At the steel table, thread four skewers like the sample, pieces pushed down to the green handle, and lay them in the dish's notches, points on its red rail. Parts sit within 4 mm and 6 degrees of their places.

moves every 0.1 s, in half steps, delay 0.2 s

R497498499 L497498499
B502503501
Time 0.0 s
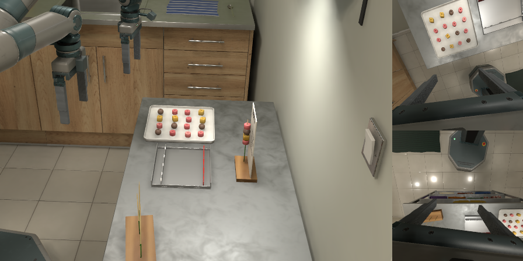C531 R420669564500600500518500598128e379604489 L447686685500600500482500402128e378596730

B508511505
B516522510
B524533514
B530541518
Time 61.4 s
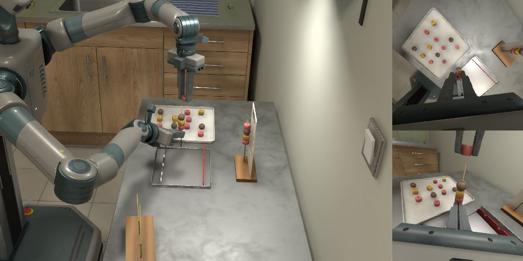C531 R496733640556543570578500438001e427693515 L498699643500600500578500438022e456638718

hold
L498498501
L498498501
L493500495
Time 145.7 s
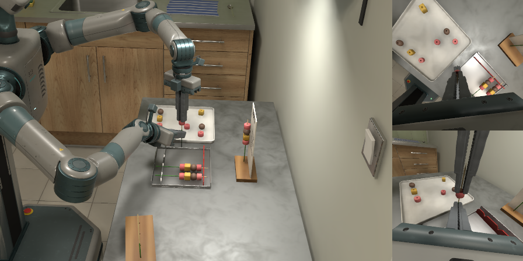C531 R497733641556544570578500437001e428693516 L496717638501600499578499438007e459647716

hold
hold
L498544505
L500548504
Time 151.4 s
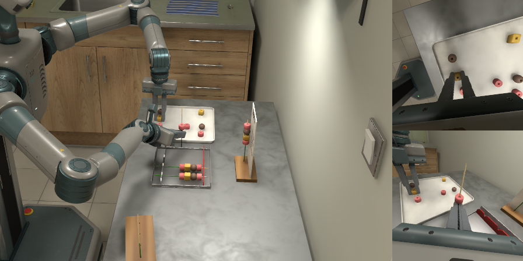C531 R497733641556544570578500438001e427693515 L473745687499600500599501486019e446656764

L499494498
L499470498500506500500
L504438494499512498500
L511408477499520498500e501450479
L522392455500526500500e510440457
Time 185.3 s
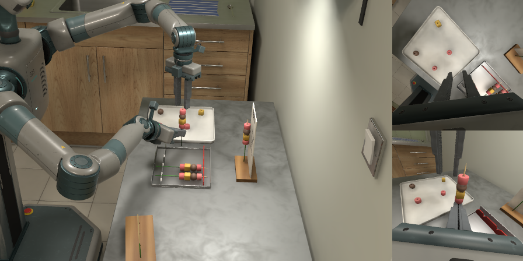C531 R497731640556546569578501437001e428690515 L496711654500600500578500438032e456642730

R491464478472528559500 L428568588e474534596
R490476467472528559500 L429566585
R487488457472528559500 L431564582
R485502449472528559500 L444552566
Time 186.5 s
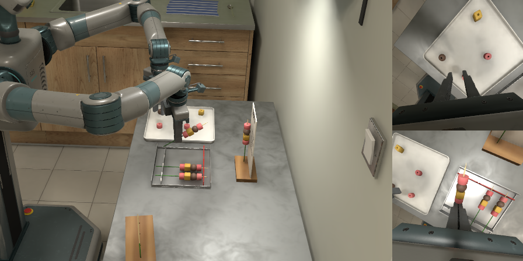C531 R493727618498599517524517404001e444654537 L473734682500600500578500438032e446653762

R482542478472526556500e545532594
R483538488477522547500
R487532496480518537500
R490518498488512522500
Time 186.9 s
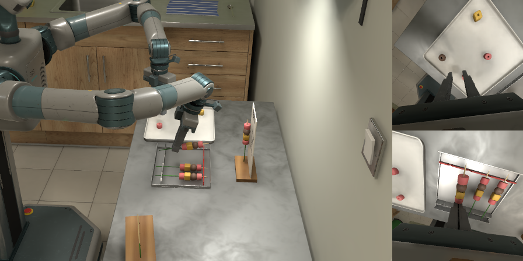C531 R490734613467594505505507400001e450657549 L473734682500600500578500438032e446653762

hold
hold
hold
hold
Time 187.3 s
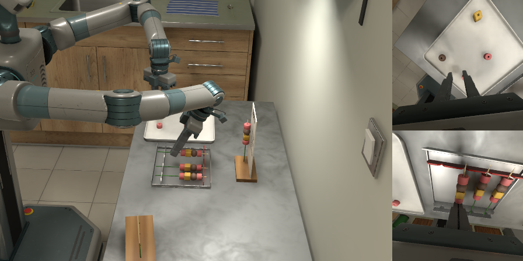C531 R489737613455589501498500400001e454662558 L473734682500600500578500438032e446653762

hold
hold
hold
R498500496
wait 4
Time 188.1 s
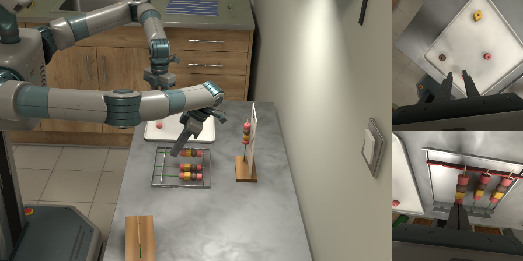C531 R489737612455589501498500400001e454662558 L473734682500600500578500438032e446653762

R498512501 L497498499
R496524502
R496532502
R498528501
R498516501500500500500
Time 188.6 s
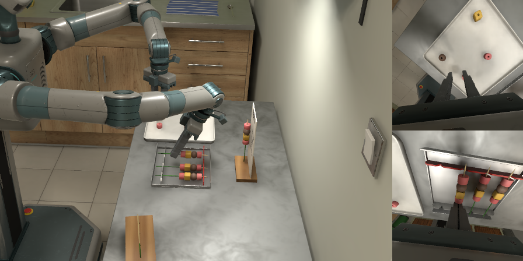C531 R489739612455589501498500400001e454663558 L473734682500600500578500438032e446653762

hold
hold
hold
R497500499501500502522
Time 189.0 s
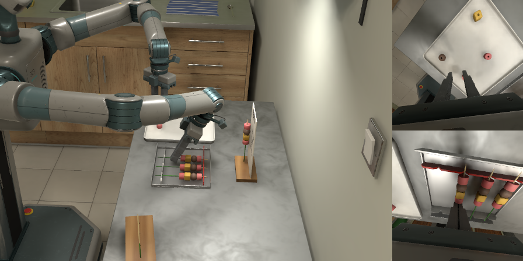C531 R489743613455589501498500400001e455665558 L473734682500600500578500438032e446653762

hold
hold
R498498501500500500500
R498484501499500498500
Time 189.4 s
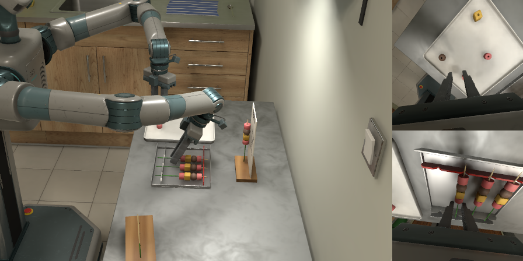C531 R489743613454589501498500400023e455665558 L473734682500600500578500438032e446653762

R500460500499500494500
R498432487501500484500
R495414469500498469500
R487420435500498455500
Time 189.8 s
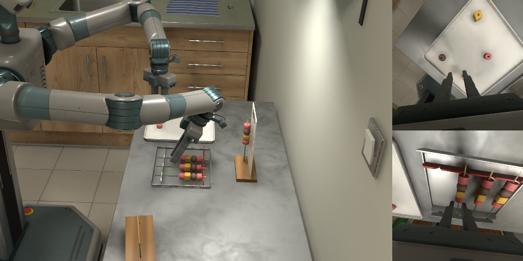C531 R489741613455589501498500400023e455664558 L473734682500600500578500438032e446653762

R475446396501498448500
R465474368502498445500
R459492353502498447500
R457496349501498448500e359498331
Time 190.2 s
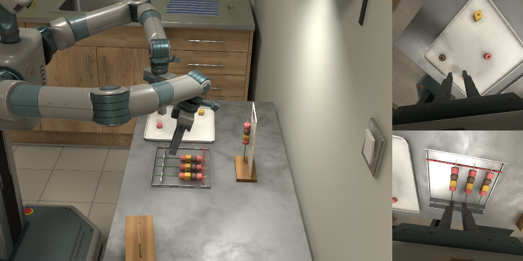C531 R488729604476597500499500400023e446652542 L473734682500600500578500438032e446653762

R457496349501498448500e346512342
R457494349501498448500e335526355
R456494350501498448500e320544365
R456494350499498449500e309560379
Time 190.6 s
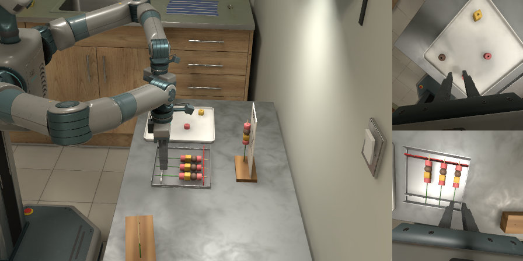C531 R483728582503600501500501400023e424650513 L473734682500600500578500438032e446653762

R456492350499498449500e295572395
R456492350499498449500
R456490350499498449500
R456488350499498449500
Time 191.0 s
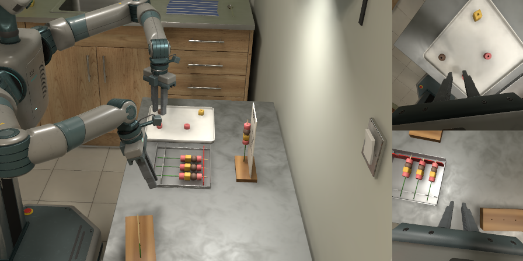C531 R475727554536593503502502400023e392659491 L473734682500600500578500438032e446653762

R453486349500498451500
R453488349500498451500e284588508
R455490348499498449500e298580526
R461498352499498449500e328574537 L500500491
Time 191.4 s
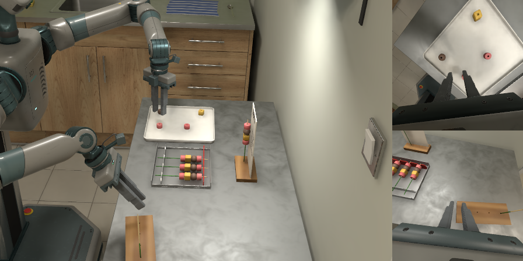C531 R468726529561579504504502400023e355674482 L473734682500600500578500438032e446653762

R466506358500498451500 L500500473
R474510374501500457500 L501500457
R481512395500500464500 L500498451
R487508426498502474500 L500498460
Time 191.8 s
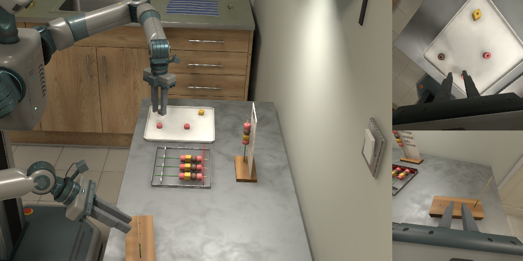C531 R463725507578562505506501400023e324687486 L473734681500600500578500438032e447653761

R492504457 L499498476
hold
R496498497499500498500
hold
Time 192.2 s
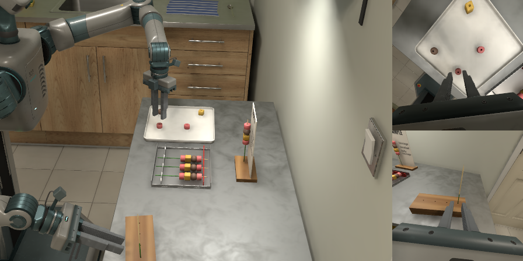C531 R460727489589545506506500400023e315689490 L474734673500600500578500438032e451653754

hold
hold
R518504504 L498522501
R537510506 L498546501
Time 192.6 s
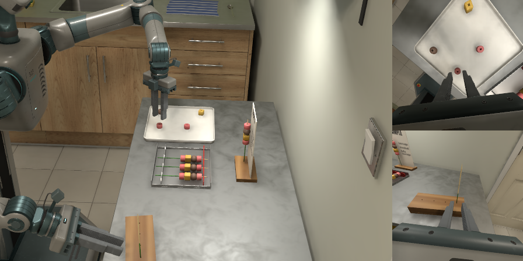C531 R460728489590544505506500400023e315688490 L474734673500600500578500438032e451653754

R553516507e559500479 L498564501e510532493
R559516506 L499562503
R555512506 L499542503
R546506506
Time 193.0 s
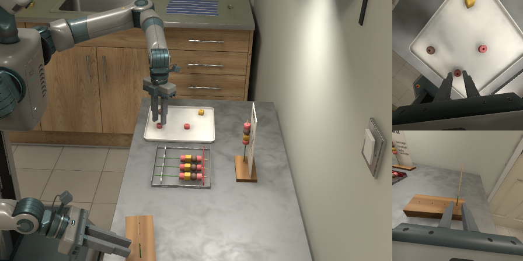C531 R466730489589544506506500400023e320688488 L474741673500600500578500438032e452656753

R530500505
hold
hold
hold
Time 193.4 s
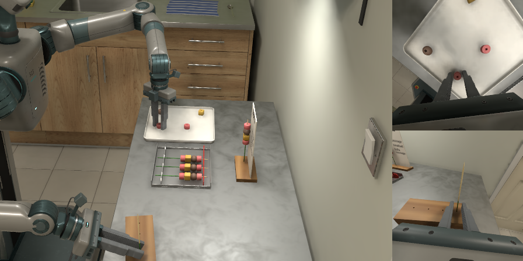C531 R473731490590544506506500400023e328687485 L474745673500600500578500438032e452659753

hold
L498498501
R499496503
R498496505
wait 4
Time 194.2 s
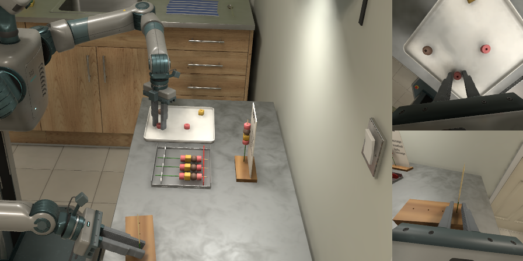C531 R474731490590544505506500400023e329687485 L474745673500600500578500438032e452659753

R498496501500500500476 L499498503500500500488
hold
hold
hold
R499486503 L498492501
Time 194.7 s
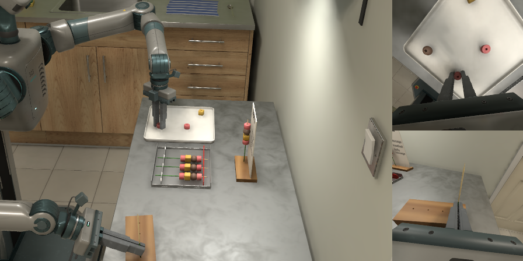C531 R474731490589544505506500400002e329687485 L474745673500600500578500438022e452659753

R499464503 L498482501
R499442503 L498472501
R498428505 L498466501
R502430526499496498500 L500462500
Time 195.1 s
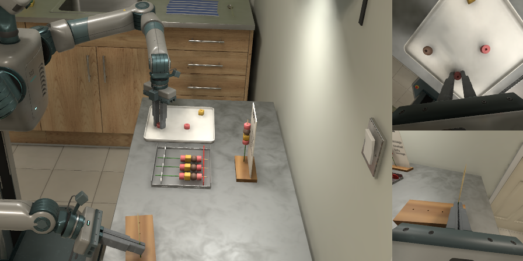C531 R474730490589544505506500400001e329687485 L474745673500600500578500438021e452658753

R510444564499490498500e516498496 L503458496
R517462604500484500500e528496493 L505454493
R524476636500478500500e544490489 L508450489
R527488655500474500500e556484487 L511448486
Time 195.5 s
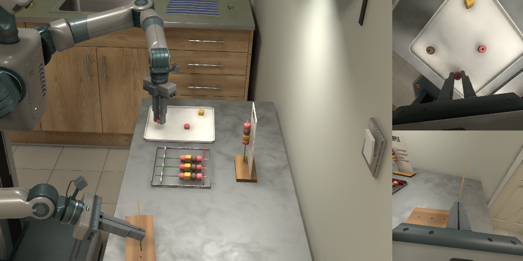C531 R474719494589544507508500400001e329686485 L474738673500600500578500438021e451655753

R527496665500472500500 L514448484
R528498672502472499500 L517450480
R527500673502472499500 L518452478
R525502673500472500500 L520454474
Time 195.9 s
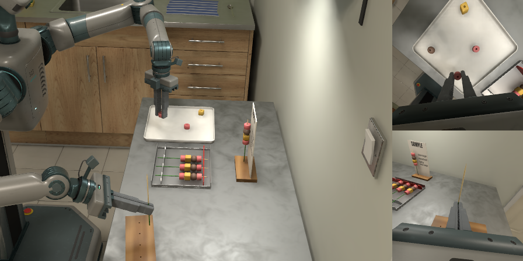C531 R478717517588544518521500402001e337684484 L476730670500600500578500438021e451651751

R525502673500472500500 L520456474
R525502673500472500500e632448500 L522456473
R527502673500472500500e640456510 L522456473e505478466
R525500673500472500500e647466520 L522456473499500498500e504476464
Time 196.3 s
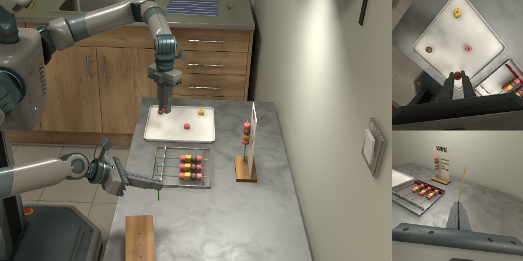C531 R483717545584544532535500406001e353677482 L479723666499600500578500438021e453647746

R525500673500472500500e649482528 L522454473
R525500673502472499500 L522456473
R524500672502472499500 L522456473
R526502671502472499500e647518556 L522456473
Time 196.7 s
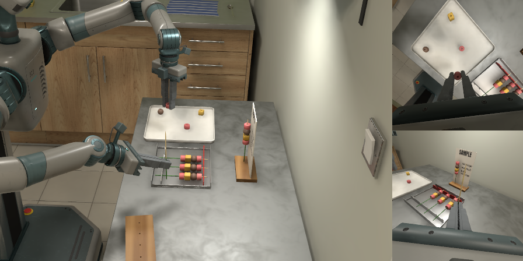C531 R487718574578545544550500413001e376670485 L483716661500600500578500438021e453643741

R526500671500472500500e643528562 L522456473
R524500672500472500500e641528575 L522456473
R523500670502472499500e637520585 L523460470
R522504668501472497500 L525464469
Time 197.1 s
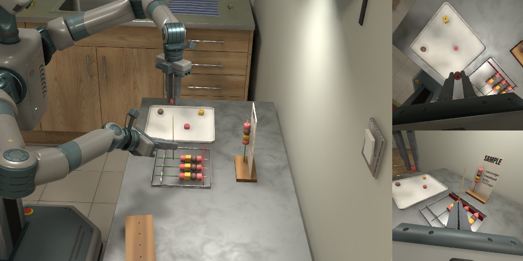C531 R492718602570544556563500422001e400672493 L488709657500600500578500438021e454640735

R521512662501474497500e620528596 L525468469
R517530635500478500500e595542582 L525472469
R510558591500486500500e557578561 L525476469
R504572547e523592533 L522480473
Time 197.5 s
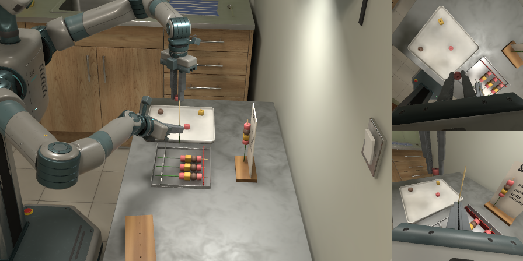C531 R496719629560544567574500433001e422675508 L492703651500600500578500438021e455638728

R499568516e499596516 L519484475
R497548504e492572506 L517490476
R498524501 L516492478
L514494484
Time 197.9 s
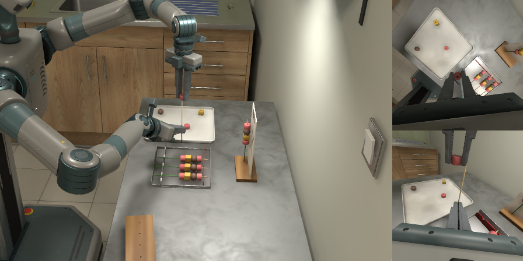C531 R497730641556544570578500438001e429688516 L496699647500600500578500438021e455637722

hold
hold
hold
hold
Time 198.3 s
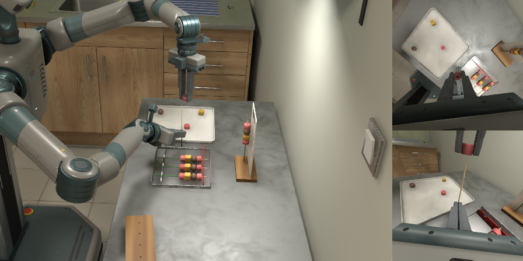C531 R497733641556544570578500438001e428693516 L499698643500600500578500438021e456637717

L487500488
L477502476
L474504471
L478508478
L487516488
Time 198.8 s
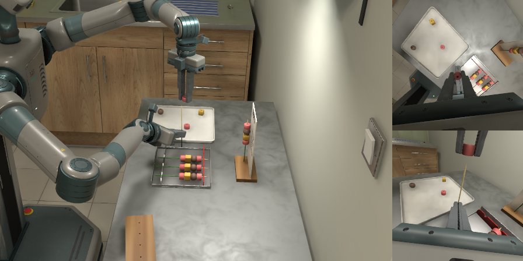C531 R497733641556544570578500438001e428693516 L498699642500600500578500438021e456637716

L492524497
L496528502
L496528502
L498520501
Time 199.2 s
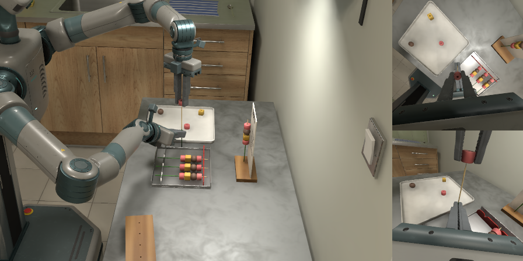C531 R497733641556544570578500438001e428693516 L495701638500600500578500438021e456638715

hold
hold
hold
L499502503500500500510
